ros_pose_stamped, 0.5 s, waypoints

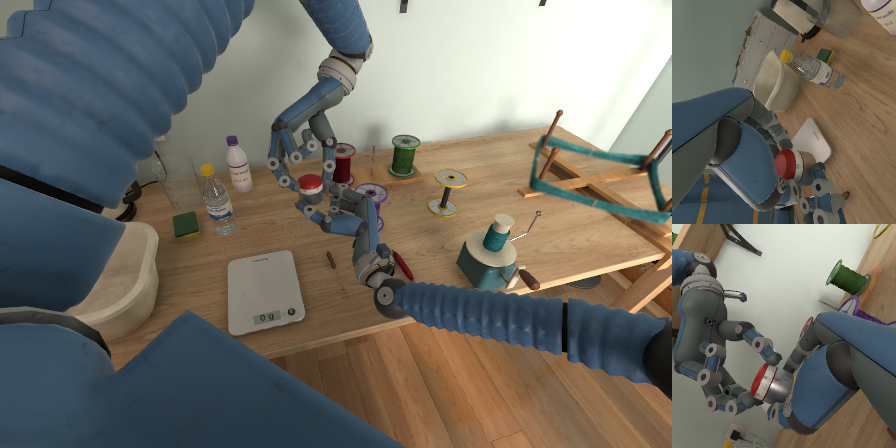R 600 403 169, -3 99 13, 100 4 0, 33, tips 26 33 198, 27 114 200, 11 72 101, -19 69 90. L 600 418 220, -37 -36 -86, 70 -71 0, 53, tips 27 -31 198, 41 -111 200, 12 -109 200, -19 -69 90. Head 30 42. Camera 94 46 644, 64 37 -68, 50 -87 0
right_pose: {position: {x: 0.6002, y: 0.4026, z: 0.1694}, orientation: {x: -0.458, y: -0.472, z: -0.522, w: 0.543}}
right_gripper: {position: 0.0335}
right_thumb: {thumb_x: 0.0264, thumb_y: 0.0334, thumb_z: 0.1977}
right_index: {index_x: 0.0272, index_y: 0.1138, index_z: 0.1999}
right_middle: {middle_x: 0.0109, middle_y: 0.0718, middle_z: 0.1012}
right_ring: {ring_x: -0.0192, ring_y: 0.0689, ring_z: 0.0896}
left_pose: {position: {x: 0.6001, y: 0.4177, z: 0.2204}, orientation: {x: 0.892, y: 0.366, z: -0.247, w: 0.100}}
left_gripper: {position: 0.0535}
left_thumb: {thumb_x: 0.0269, thumb_y: -0.0308, thumb_z: 0.1982}
left_index: {index_x: 0.0410, index_y: -0.1109, index_z: 0.1996}
left_middle: {middle_x: 0.0115, middle_y: -0.1094, middle_z: 0.1997}
left_ring: {ring_x: -0.0193, ring_y: -0.0691, ring_z: 0.0896}
head: {pan: 0.524, tilt: 0.733}

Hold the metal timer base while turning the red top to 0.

right_pose: {position: {x: 0.6001, y: 0.4021, z: 0.1699}, orientation: {x: -0.459, y: -0.471, z: -0.524, w: 0.542}}
right_gripper: {position: 0.0186}
right_thumb: {thumb_x: 0.0298, thumb_y: 0.0625, thumb_z: 0.1909}
right_index: {index_x: 0.0313, index_y: 0.0840, index_z: 0.1926}
right_middle: {middle_x: 0.0109, middle_y: 0.0718, middle_z: 0.1010}
right_ring: {ring_x: -0.0193, ring_y: 0.0689, ring_z: 0.0895}
left_pose: {position: {x: 0.5987, y: 0.4193, z: 0.2209}, orientation: {x: 0.837, y: 0.476, z: -0.233, w: 0.133}}
left_gripper: {position: 0.0388}
left_thumb: {thumb_x: 0.0297, thumb_y: -0.0440, thumb_z: 0.1962}
left_index: {index_x: 0.0400, index_y: -0.1034, index_z: 0.1979}
left_middle: {middle_x: 0.0115, middle_y: -0.1048, middle_z: 0.1985}
left_ring: {ring_x: -0.0193, ring_y: -0.0692, ring_z: 0.0895}
